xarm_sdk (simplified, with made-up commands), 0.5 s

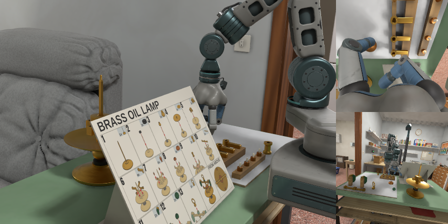R 418 -4 106, 1 0 -100, -71 70 -1, 72, tips 0 -68 158, -23 0 98, 0 22 158, -126 0 136. Base. Camera -136 1074 498, 52 -81 -26, -84 -55 4
arm.set_servo_cartesian([417.9, -3.5, 106.1, -179.7, 0.5, -134.5])
arm.set_gripper_position(381)
arm.move_thumb(0.0, -68.5, 157.6)
arm.move_index(-23.4, 0.0, 98.3)
arm.move_middle(0.0, 22.4, 157.7)
arm.move_ring(-125.8, 0.0, 135.9)
base.move(0.0, 0.0, 0.0)

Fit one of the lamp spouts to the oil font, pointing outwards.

arm.set_servo_cartesian([405.3, 3.3, 98.8, -179.7, 0.0, -134.2])
arm.set_gripper_position(383)
arm.move_thumb(0.0, -69.1, 157.5)
arm.move_index(-23.4, 0.0, 98.9)
arm.move_middle(0.0, 22.3, 157.7)
arm.move_ring(-125.7, 0.0, 136.1)
